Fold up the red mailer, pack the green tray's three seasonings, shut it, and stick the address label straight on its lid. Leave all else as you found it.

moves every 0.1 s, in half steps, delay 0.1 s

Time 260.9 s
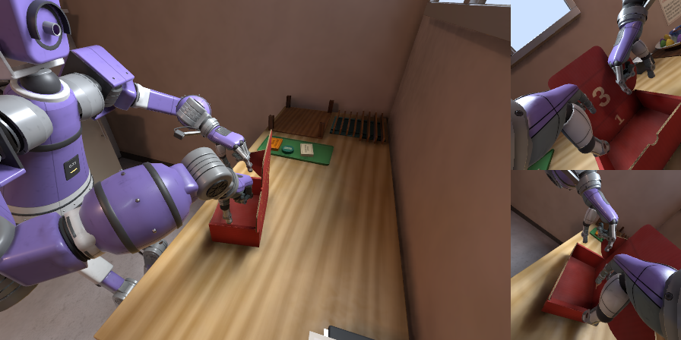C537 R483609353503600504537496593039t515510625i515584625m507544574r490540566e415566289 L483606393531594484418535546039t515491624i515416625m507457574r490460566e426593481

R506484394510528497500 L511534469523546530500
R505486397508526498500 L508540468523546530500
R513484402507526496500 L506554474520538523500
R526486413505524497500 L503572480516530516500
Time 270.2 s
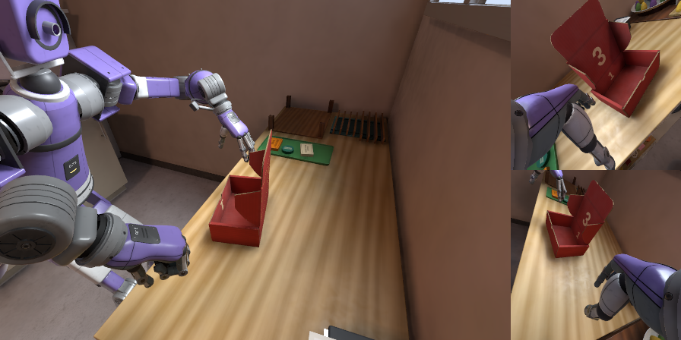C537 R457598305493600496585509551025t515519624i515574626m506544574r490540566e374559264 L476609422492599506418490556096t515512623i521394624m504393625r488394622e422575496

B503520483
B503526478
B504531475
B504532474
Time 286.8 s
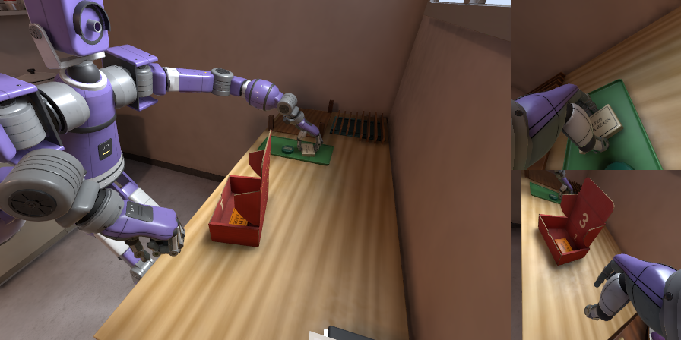C537 R452598316492600497593509536025t515519624i515574626m506544574r490540566e363559290 L552637473500600500401500512049t516486625i521422625m504422625r487422622e459571499

L500496500t500488499m500504500
L500472500
L499442498
L493414495
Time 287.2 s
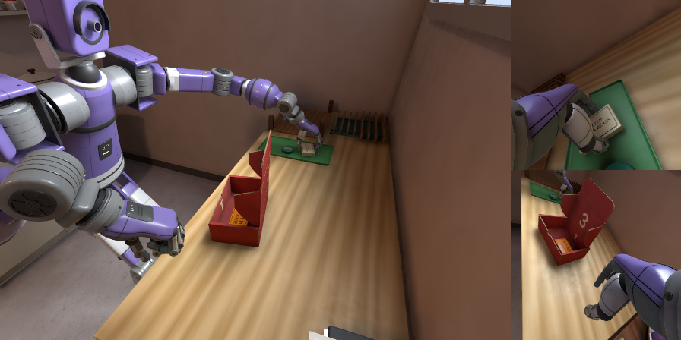C537 R452598316492600497593509536025t515519624i515574626m506544574r490540566e363559290 L552634473500600500401500512049t516487624i521423625m504423625r487423622e459570499

L480400488e488456527
L449422469499502503500e477462538
L418454447500502504500e472478540
L401480436501502506500e469486540
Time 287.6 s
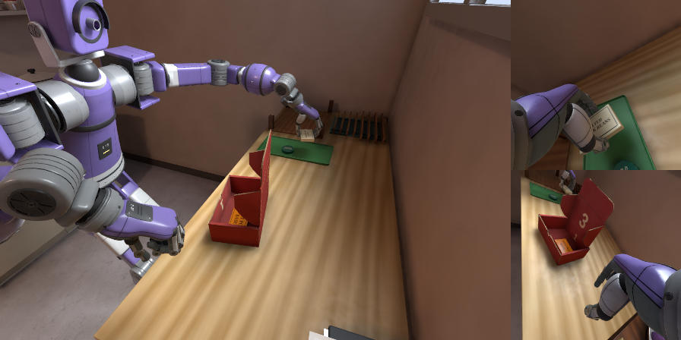C537 R452598316492600497593509536025t515519624i515574626m506544574r490540566e363558290 L547616469500600500401500512049t516487624i521423625m504423625r487423622e456562506

L396490434501502506500
L395496432499502507500
L394494430499502507500
L394496430
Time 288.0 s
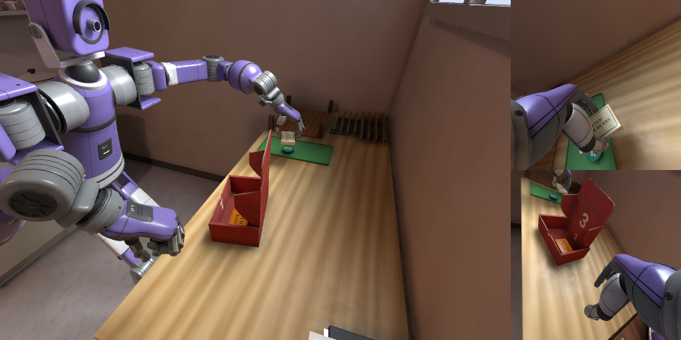C537 R452598316492600497593509536025t515519624i515574626m506544574r490540566e363559290 L525612455497600501401497513049t516487624i521423625m504423625r487423622e450560513

L394496430501500506500
L393498429499502507500
L394498430499502507500e517498481
L391498430502502508500e528498471
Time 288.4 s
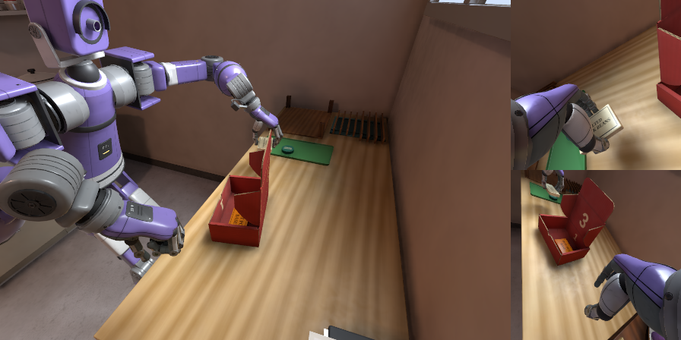C537 R452598316492600497593509536025t515519624i515574626m506544574r490540566e363559290 L502611440494600501401494514049t516487624i521423625m504423625r487423622e450560513

L394496428501502506500e538498457
L402498421501502506500
L414498413
L437500398
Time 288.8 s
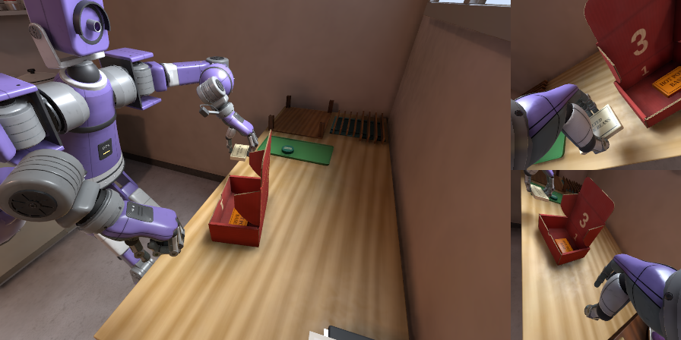C537 R452598316492600497593509536025t515519624i515574626m506544574r490540566e363559290 L479610424490599502402490515049t516487624i521423625m504423625r487423622e458560503

L458504382500502500500e558510368
L474506377499502498500e543506362
L480506376498500496500e529506361
L488506377498500496500e515506364
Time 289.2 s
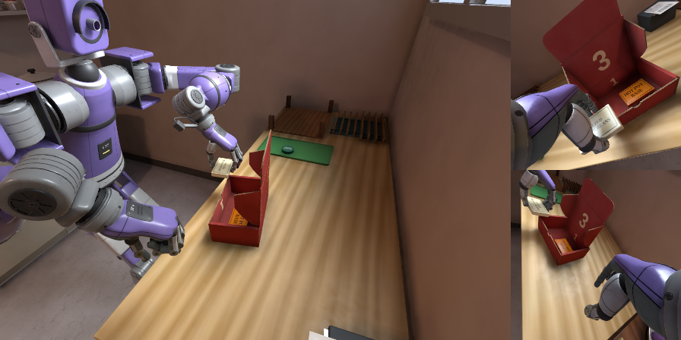C537 R452598316492600497593509536025t515519624i515574626m506544574r490540566e363558290 L469611400490600502402490516049t516487624i521423625m504423625r487423622e469562476

L497506378497500495500
L531510403498500492500t499488499i499506500r501503499
L564514429497500490500
L573514458497502490500
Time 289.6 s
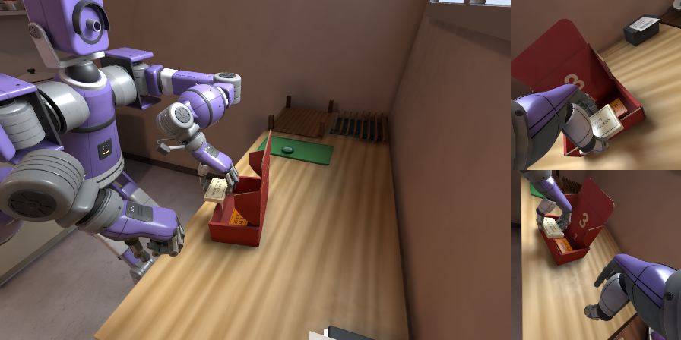C537 R452598316492600497593509536025t515519624i515574626m506544574r490540566e363559290 L470613375494600501401494515049t516487624i521423625m504423625r487423622e471564451

L562510480498502492500e500496496
L536506492
L515502499
hold
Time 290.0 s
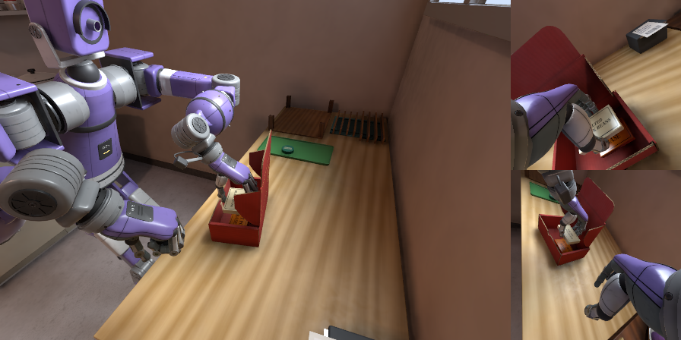C537 R452598316492600497593509536025t515519624i515574626m506544574r490540566e363559290 L482615369499600501401499516049t516487625i521423626m504423625r488424621e471564447

L501500502499500498500
hold
hold
L498526501
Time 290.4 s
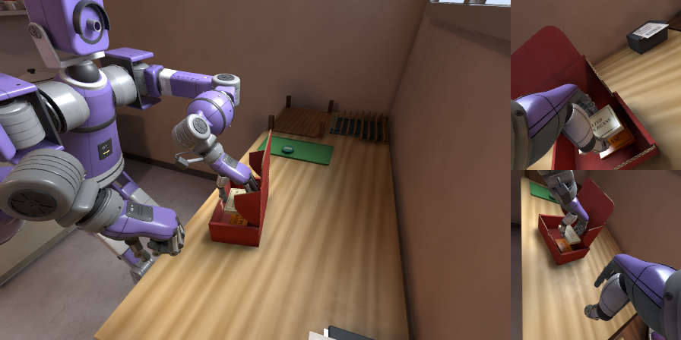C537 R452598316492600497593509536025t515519624i515574626m506544574r490540566e363559290 L483615369500600500401500516049t516487625i521423626m504423625r488424621e471564447

L498552501
L500564500
L500562500
L500554500e495522498
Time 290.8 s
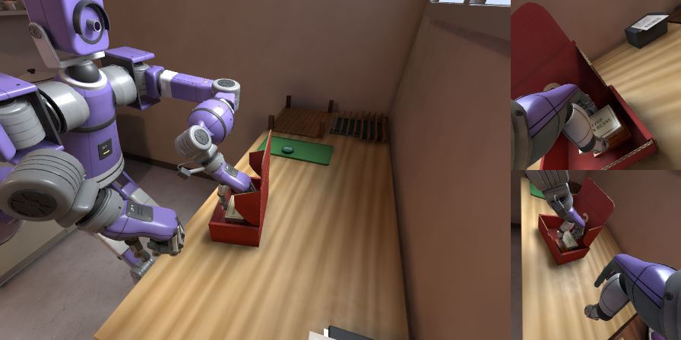C537 R452598316492600497593509536025t515519624i515574626m506544574r490540566e363559290 L482624369500600500401500516049t516487625i521423626m504423625r488424621e470569447

L500538500t499490499i500505499m500503499r500501500
L500520500t500497500i500502500m500501500
Lt500501500i500499500m500499500r500499500
Lt500501500i500498500m500498500r500499500
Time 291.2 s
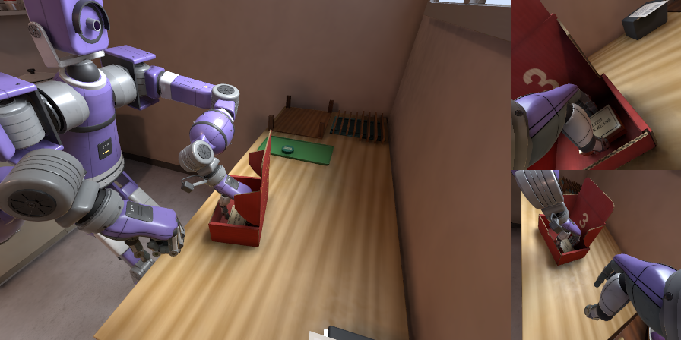C537 R452598316492600497593509536025t515519624i515574626m506544574r490540566e363559290 L482633369500600500401500516049t516488625i521423626m504423625r488423622e469573447

Lt500502500i500498500m500498500r500498500
Lt500502500i500498500m500497500r500497500
Lt500505500i500494500m500494500r500493500
Lt500503500
Lt500501500
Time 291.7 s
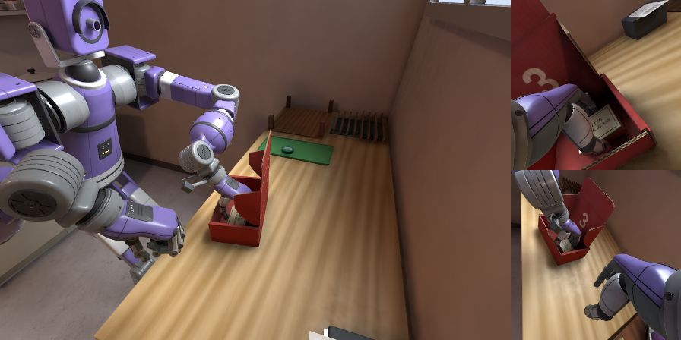C537 R452598316492600497593509536025t515519624i515574626m506544574r490540566e363559290 L482633369500600500401500516059t516492625i521417626m504417625r487418622e469573447

Lt500499500
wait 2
L500472500
L498442501
L492416502e509456504
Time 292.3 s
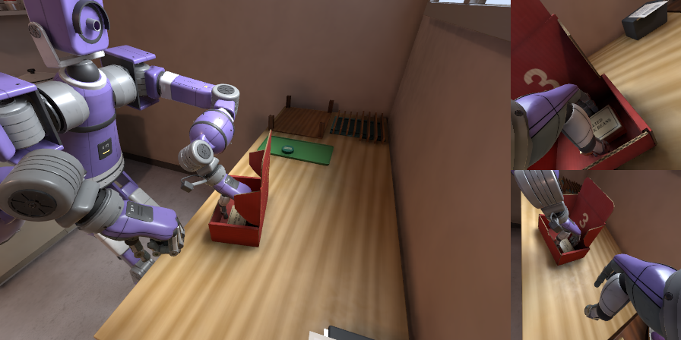C537 R452598316492600497593509536025t515519624i515574626m506544574r490540566e363559290 L482631369500600500401500516061t516492625i521415626m504415625r487415622e469572447

L479404507499500503500e509448504
L443430522502500508500e506462506
L416468539504500511500
L434488570503500510500
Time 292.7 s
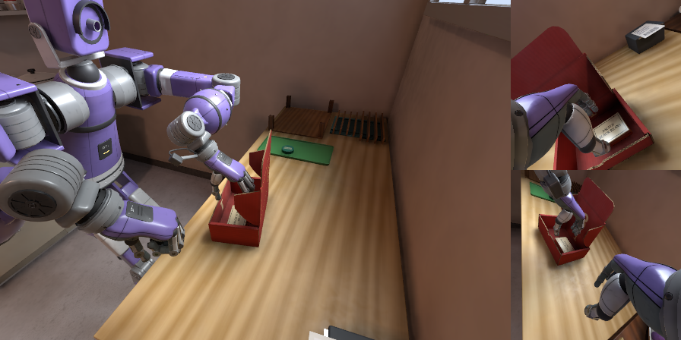C537 R452598316492600497593509536025t515519624i515574626m506544574r490540566e363559290 L476613371498600500401498516061t516492625i521415626m504415625r487415622e471563449

L469496601502500508500
L497498620502500508500e497496620
L513498625501500506500e485488631
L518496625501500506500
